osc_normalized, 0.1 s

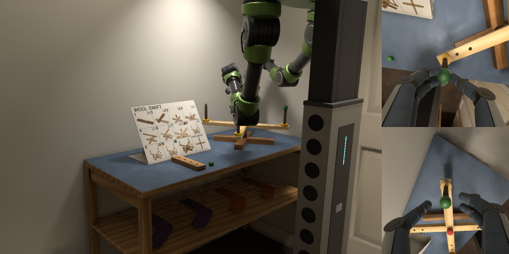R 709 -488 1068, 3 0 -100, -83 -56 -3, 52, tips 0 -35 146, 12 33 146, -12 34 146. L 454 -100 1017, -4 0 -100, 7 -100 0, 13, tips 0 15 143, 12 -17 145, -12 -14 146. Base. Camera -790 1313 1351, 74 -64 -21, -65 -76 0

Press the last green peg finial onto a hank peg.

[0.000, 0.000, 0.000, 0.000, 0.000, 0.000, 0.17, 0.000, 0.000, 0.000, 0.000, 0.000, 0.000, 0.000, 0.000, 0.000, -0.001, 0.000, 0.019, 0.000, 0.000, 0.000, 0.99, 0.000, 0.025, 0.019, 0.000, -0.025, 0.018, 0.000, -0.024, 0.019, 0.000, 0.000, 0.000]
